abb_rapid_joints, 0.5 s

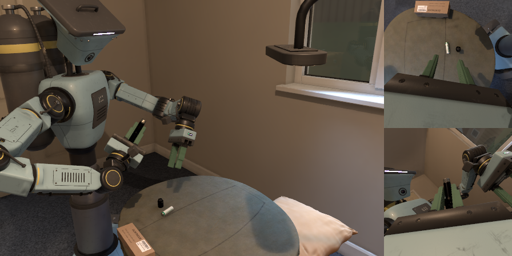R joints 30 85 -63 128 -145 -56 71, 314 -199 290, 24 86 45, 82 7 -57, 17. L joints 67 -4 -62 72 -99 86 -78, 419 -166 149, -21 -50 -84, -59 75 -30, 46. Torso joints 178. Camera 609 -1131 610, -12 94 -32, 99 12 -3
T_ROB_R: MoveAbsJ [30.2,85.2,-62.5,128.4,-144.6,-55.6,71.1], vmax, fine, tool0;
T_ROB_R: g_MoveTo 17.4;
T_ROB_L: MoveAbsJ [66.9,-4.4,-61.8,72.2,-99.3,85.6,-77.8], vmax, fine, tool0;
T_ROB_L: g_MoveTo 45.7;
Set_torso [178.0];

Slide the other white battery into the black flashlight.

T_ROB_R: g_MoveTo 0.3;
T_ROB_L: MoveAbsJ [60.1,-11.7,-62.6,52.2,-97.3,79.1,-70.5], vmax, fine, tool0;
